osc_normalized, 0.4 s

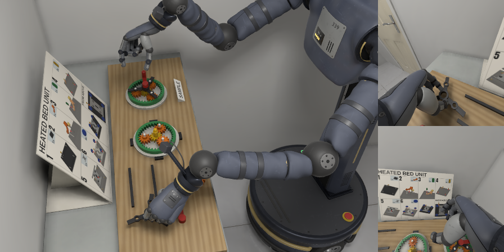R 701 -124 261, 26 39 -89, 83 -55 0, 38, tips 15 10 124, 15 82 126, 6 44 74, -10 40 66, -21 39 59. L 782 267 68, 30 -37 -88, -78 -62 0, 13, tips 15 -27 124, 15 -65 125, 6 -45 63, -10 -42 56, -22 -42 51. Camera 886 908 1096, -22 -64 -73, -94 34 -1

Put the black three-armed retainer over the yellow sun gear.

[0.000, 0.000, 0.000, 0.000, 0.000, 0.000, 0.22, 0.000, 0.000, 0.000, 0.000, 0.000, 0.000, 0.000, 0.000, 0.000, 0.000, 0.000, 0.000, 0.000, 0.000, 0.000, -0.173, -0.488, 0.187, 0.009, -0.002, -0.132, 1.00, 0.000, 0.000, 0.000, 0.000, 0.000, 0.000, 0.000, 0.000, 0.000, 0.000, 0.000, 0.000, 0.000, 0.000, 0.000]
